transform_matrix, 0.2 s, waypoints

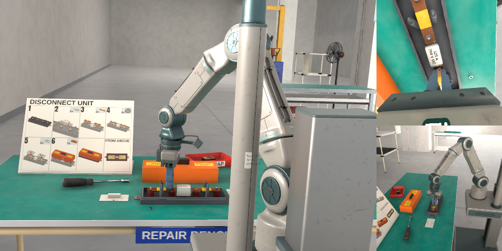R 439 258 898, 0 1 -100, -98 20 0, 9. Base. Camera -860 357 1339, 98 -12 -18, -11 -99 4
matrix: -0.204 -0.979 -0.002 0.439 -0.979 0.204 0.012 0.258 -0.011 0.004 -1.000 0.898; gripper: 0.009
base: 0.000 0.000 0.000

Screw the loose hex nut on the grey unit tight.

matrix: -0.219 -0.976 -0.007 0.440 -0.976 0.219 0.000 0.256 0.002 0.006 -1.000 0.897; gripper: 0.000
